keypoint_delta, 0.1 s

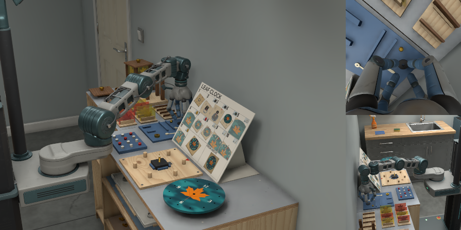R 38 830 2036, 0 100 0, 96 0 29, 37, tips 0 -28 157, 28 0 157, 0 28 158, -28 0 158. Base. Camera 871, 0 38 93, 100 0 0

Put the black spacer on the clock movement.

R500507499497500499505500502t500500500i500500500m500500500r499500500 B500500500
